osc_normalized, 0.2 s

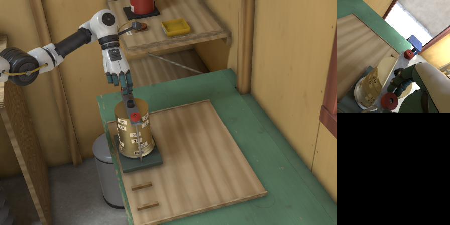R 579 -276 1027, 0 0 -100, -40 -92 0, 28, tips 15 25 124, 24 68 125, 5 69 125, -10 43 56, -22 42 51. Base. Camera -98 -1299 1820, 51 61 -60, 73 -68 -7

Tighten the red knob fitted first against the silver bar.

[0.003, -0.001, -0.002, 0.000, 0.000, 0.000, 0.44, 0.000, 0.000, 0.000, 0.000, -0.010, 0.000, 0.001, -0.011, 0.000, 0.000, 0.000, 0.000, 0.000, 0.000, 0.000, 0.000, 0.000, 0.000]
